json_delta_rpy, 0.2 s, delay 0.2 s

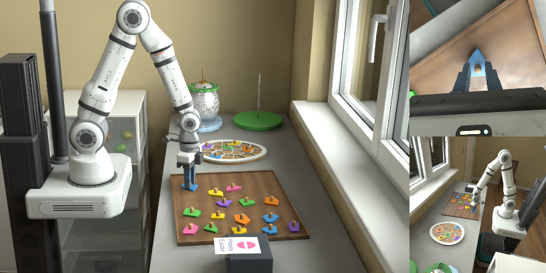R 385 15 31, 0 0 -100, 37 93 0, 25. Camera 407 -1610 809, 2 94 -35, 100 -2 0

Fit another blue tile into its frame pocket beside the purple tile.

{"arm": {"grip": 0.00}}
